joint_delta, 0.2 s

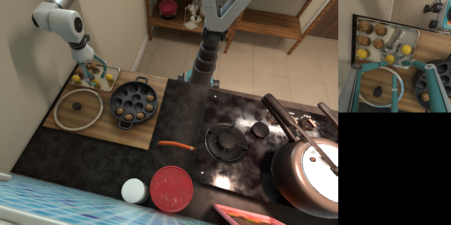R joints 85 90 -77 91 -92 93 114, 434 -563 85, 0 -4 -100, 40 92 -3, 46, tips 0 -30 199, 26 15 199, -26 15 199. Torso joints 293. Base. Camera 909 -160 759, -46 -4 -89, -13 99 2

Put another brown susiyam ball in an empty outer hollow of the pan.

R486571499498507482457500t500500500i500500500m500500500 B500500500
